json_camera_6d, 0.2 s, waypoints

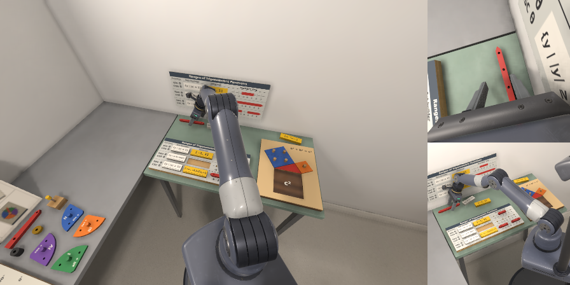R -130 -131 1012, -44 51 74, 22 -74 64, 52. Base. Camera 719, 0 -65 -76
{"arm": {"position": [-0.130, -0.131, 1.012], "rotation": [-0.870, -0.443, -0.216, 0.219, -0.740, 0.637], "gripper": 0.052}, "base": [0.000, 0.000, 0.000]}

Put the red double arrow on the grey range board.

{"arm": {"position": [-0.136, -0.126, 1.023], "rotation": [-0.867, -0.448, -0.220, 0.219, -0.738, 0.638], "gripper": 0.052}, "base": [0.000, 0.000, 0.000]}
